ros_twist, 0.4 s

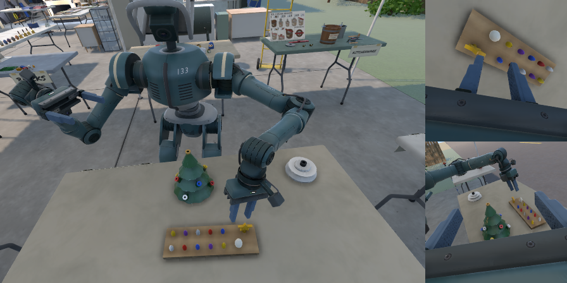R 400 -155 370, 12 98 -14, 99 -12 3, 110. L 542 309 133, 25 -13 -96, 45 -86 24, 38. Base. Camera 830 295 659, -74 -14 -66, -15 99 -4

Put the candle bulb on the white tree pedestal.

right_twist: {linear: {x: 0.000, y: 0.000, z: 0.000}, angular: {x: 0.00, y: 0.00, z: 0.00}}
right_gripper: {position: 0.110}
left_twist: {linear: {x: 0.076, y: -0.013, z: -0.062}, angular: {x: 0.13, y: 0.45, z: 0.44}}
left_gripper: {position: 0.038}
cmd_vel: {linear: {x: 0.000, y: 0.000}, angular: {z: 0.000}}
